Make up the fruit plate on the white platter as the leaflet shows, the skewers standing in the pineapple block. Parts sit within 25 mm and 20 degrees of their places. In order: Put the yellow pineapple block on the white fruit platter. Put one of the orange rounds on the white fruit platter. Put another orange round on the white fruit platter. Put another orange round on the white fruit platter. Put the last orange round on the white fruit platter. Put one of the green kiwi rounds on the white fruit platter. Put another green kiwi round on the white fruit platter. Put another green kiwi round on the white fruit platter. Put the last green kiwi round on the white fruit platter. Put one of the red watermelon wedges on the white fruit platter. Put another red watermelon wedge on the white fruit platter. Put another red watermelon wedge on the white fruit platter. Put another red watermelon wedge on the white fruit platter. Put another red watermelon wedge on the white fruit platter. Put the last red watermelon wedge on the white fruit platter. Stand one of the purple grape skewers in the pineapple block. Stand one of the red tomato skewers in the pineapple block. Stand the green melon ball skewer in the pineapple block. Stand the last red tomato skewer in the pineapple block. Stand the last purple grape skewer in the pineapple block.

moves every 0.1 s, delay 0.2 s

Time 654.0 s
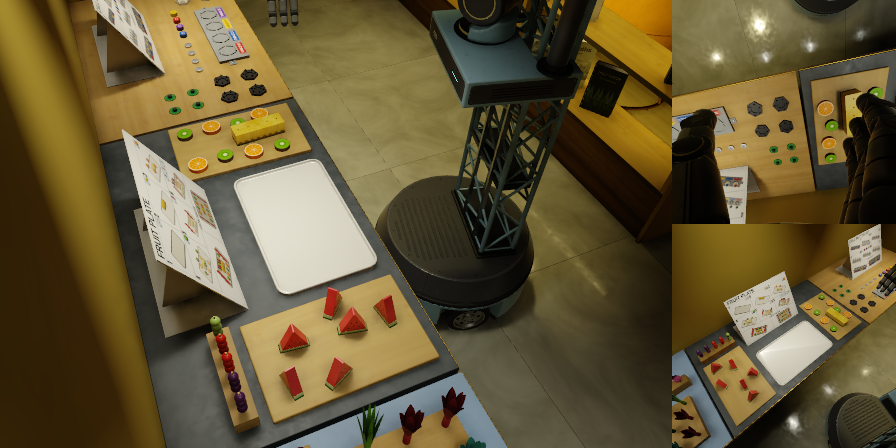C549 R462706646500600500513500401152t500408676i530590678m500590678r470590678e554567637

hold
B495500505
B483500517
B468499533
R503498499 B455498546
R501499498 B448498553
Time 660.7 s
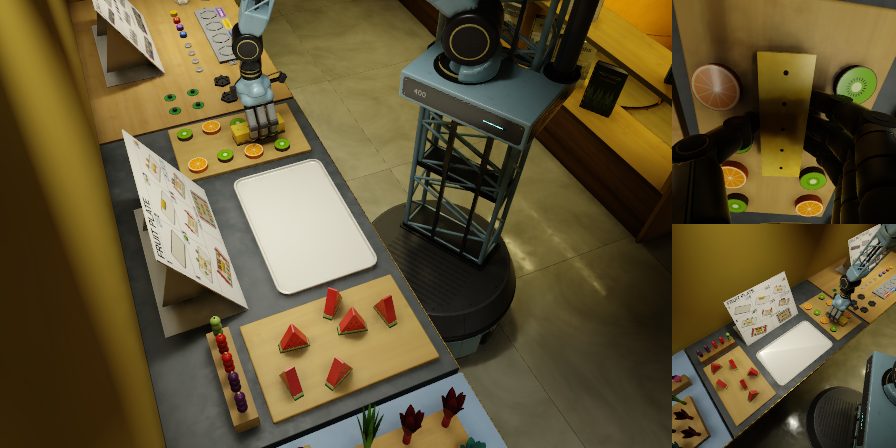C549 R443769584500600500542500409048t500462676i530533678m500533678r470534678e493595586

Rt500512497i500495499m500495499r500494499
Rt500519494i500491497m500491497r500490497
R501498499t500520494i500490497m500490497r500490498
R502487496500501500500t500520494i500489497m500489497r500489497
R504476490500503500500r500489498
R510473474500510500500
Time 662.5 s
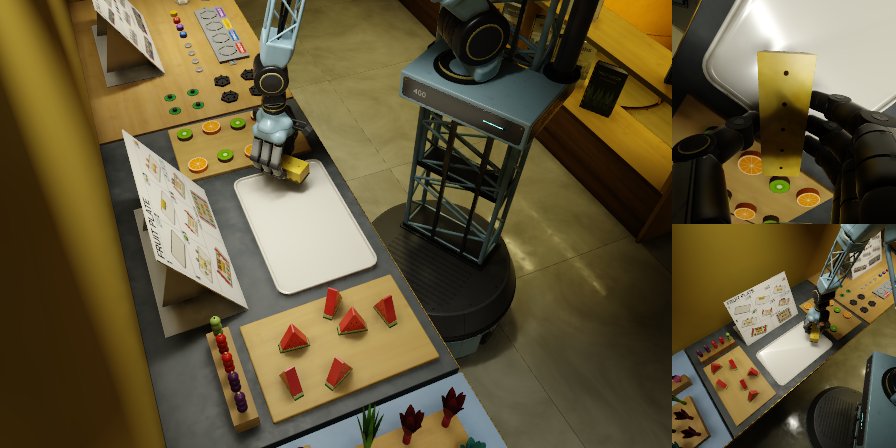C549 R464761533500600500447500415044t500464676i530532678m500532678r470532678e505583538

R520508452500525500500
R520510454499523500500
R518512457499519500500
R513513469500512500500
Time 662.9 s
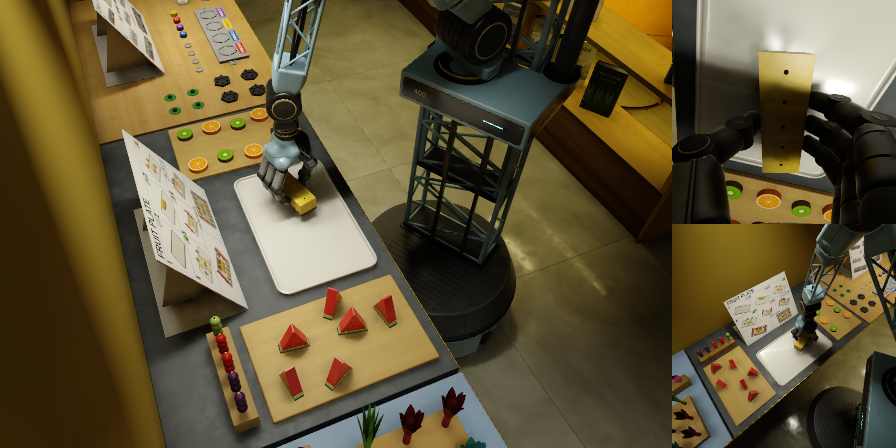C549 R473764512500600501418500443044t500464676i530532678m500532678r470532678e510586518

R507513484500505500500
R501508495
R500504499499500500500
hold
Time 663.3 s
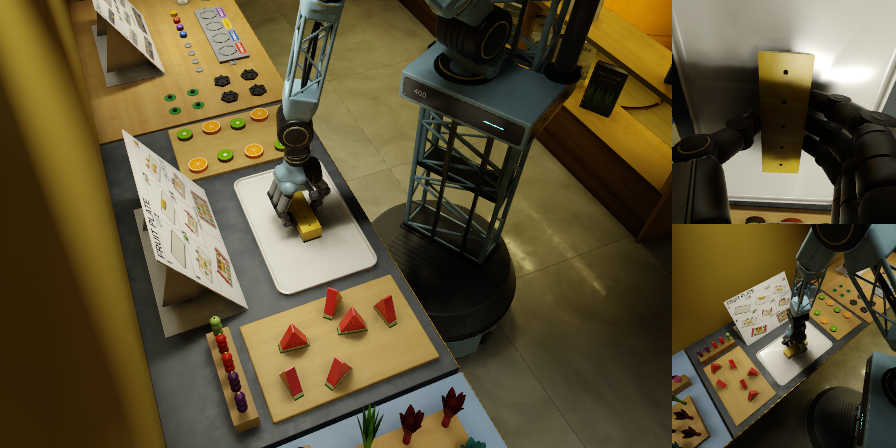C549 R478770499500600501408500461044t500464676i530531677m500531677r470532678e512590506

hold
R500505499500500500500t500517495i500491498r500494499
Rt500512499i500498501m500496501r500499501
Rt500494506i500526506m500513505r500520506
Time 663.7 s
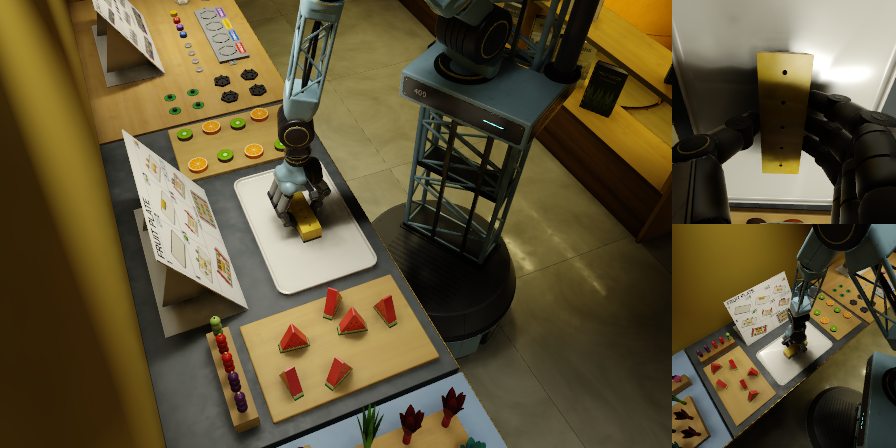C549 R478770499499600500408499461044t500464676i530531677m500531677r470532678e512590506

R500505499500500499500t500467507i500565498m500536506r500556501
Rt500447501i500581484m500549502r500583482
R500500501t500451496i500561481m500545496r500564481
Rt500468493i500530485m500529494r500533484
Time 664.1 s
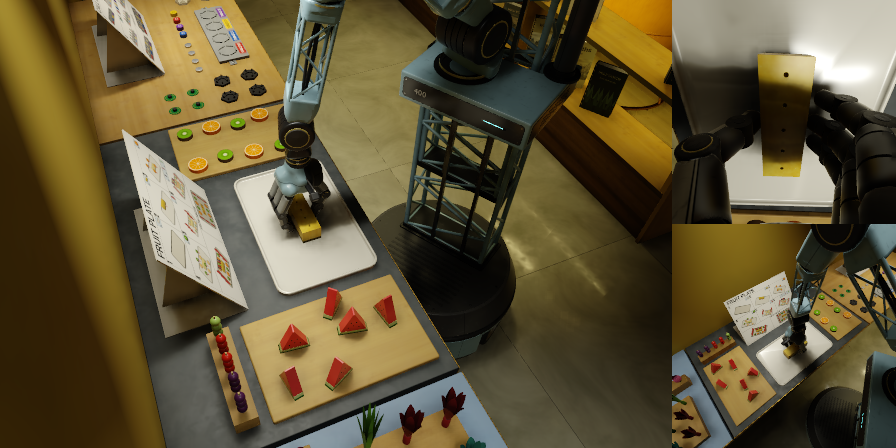C549 R478771498500600500408500462063t500457680i530555683m500544682r470551684e512591506

Rt500485495i500516489r500516489
Rt500494498i500511491r500512490
Rt500497498m500501499r500510492
R499492503500501500500t500502499m500496500e507495499
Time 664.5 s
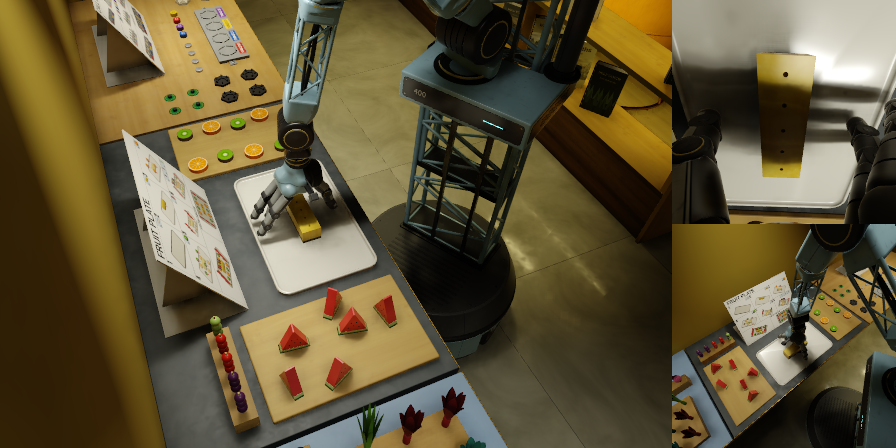C549 R478771499500600500408500462152t500411677i530616664m500589679r470615665e511591506

R496483507500502500500t500506499m500493500
R488481520500509500500t500509500m500490500
R479486537500516500500t500510500m500490500
R473491547500522500500t500510500m500489500
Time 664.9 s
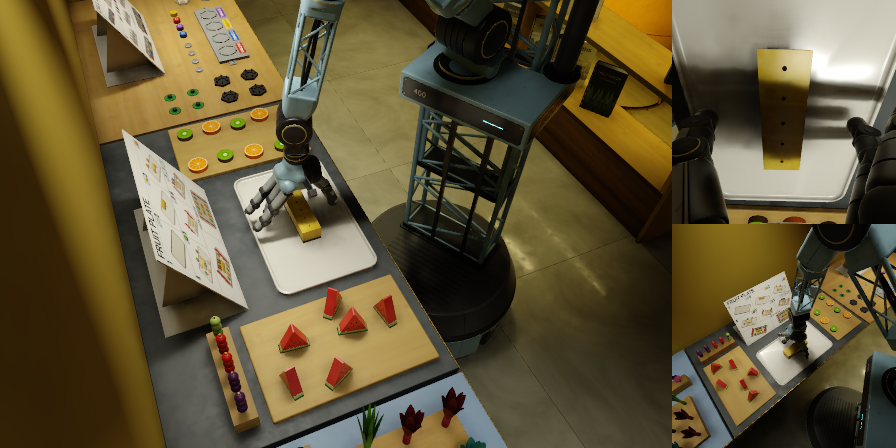C549 R478767500500600500407500463151t500412676i530622660m500586679r470625657e514589507

R473494549500526500500t500508500m500489500
R474496546500527501500t500507499m500490499
R475498544501527501500t500506499m500489499
R476499543501527500500t500506500m500489500
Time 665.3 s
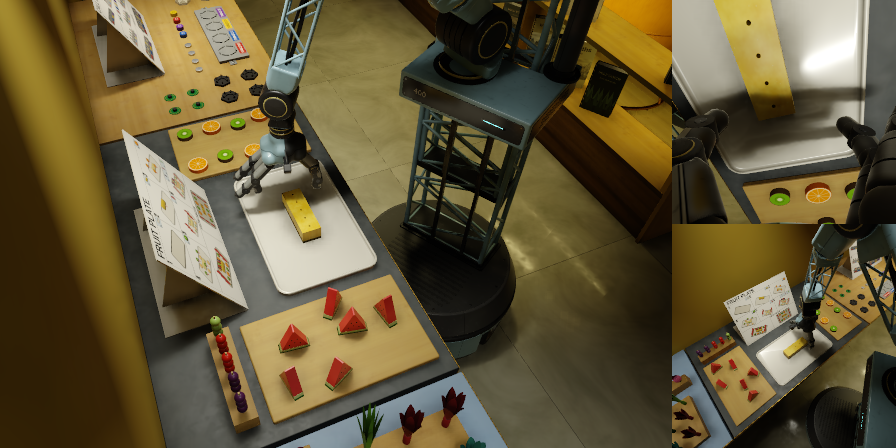C549 R468763518500600500400500494126t500423676i530622660m500573679r470625657e510586516

R476499542500527501500t500507500m500489500
R475500544500526501500t500508500m500489500
R474501547501526501500t500509500m500488500
R474503546501525500500t500509500m500488500e482515507
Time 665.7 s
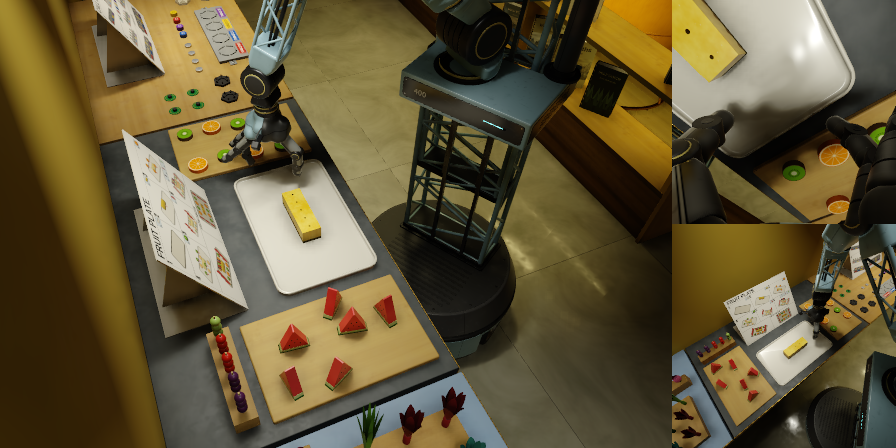C549 R457762537499600500406499535107t500429676i530622660m500560678r470625657e505588523

R474505545501522501500t500509500m500495500e480517508
R479508536500516501500t500509500m500495500e481515509
R487510523500510501500t500509500m500496500e485513509
R494508512t500509500e491508505
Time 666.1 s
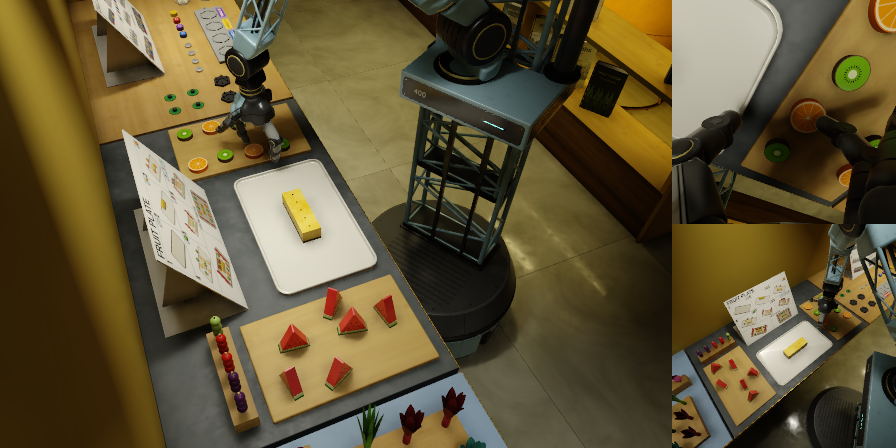C549 R445763558499600501425498567085t500439676i530622660m500547678r470625657e496594527

R498503504t500509500m500498500e497503502
Rt500501500m500497500
Rt500505499i500501499m500489498r500497503
Rt500501500i500503497m500499500r500499500
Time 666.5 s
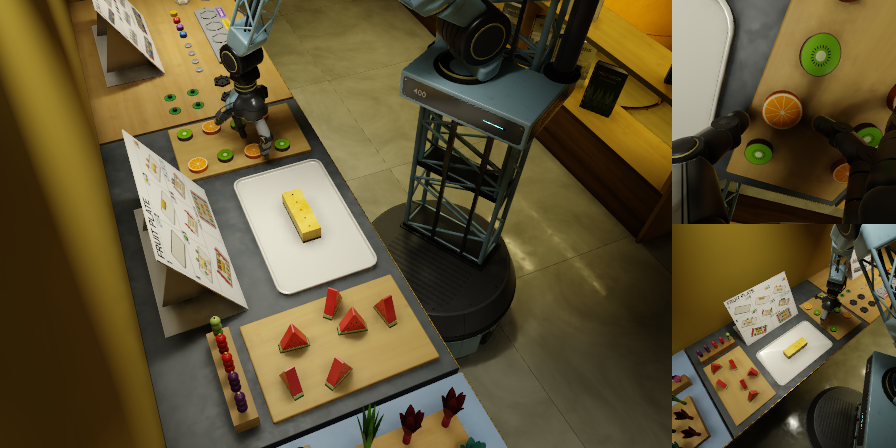C549 R442766564499600501432498573072t500448676i530622660m500544678r470625657e492598530

R501503499500496500500t500505500m500500501
R501509499500489500500t500505500m500504501r500501499
R500512499500485500500t500501500m500499500
R500512499500483500500t500504500i500502498m500493499r500503497
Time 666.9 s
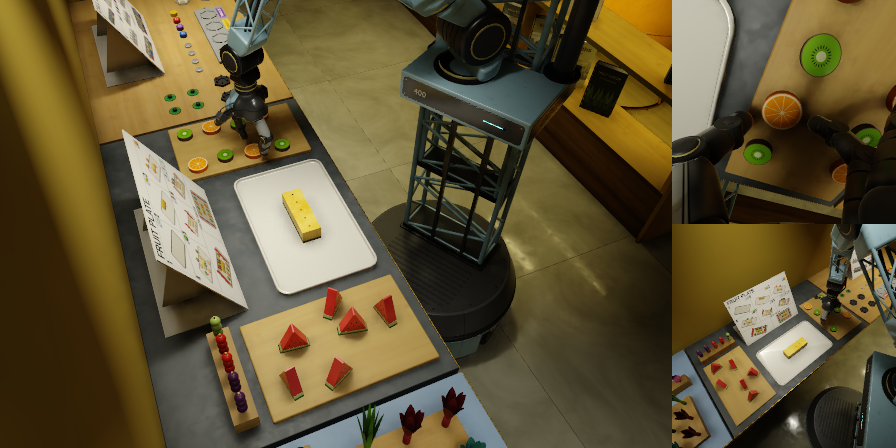C549 R442767564498600501430498571065t500451676i530621660m500540678r470621660e492598530

R500509500500486500500t500502500i500505496m500501500r500504496
R500506500500491500500m500502500
R500504500500495500500
Rt500501500i500501499
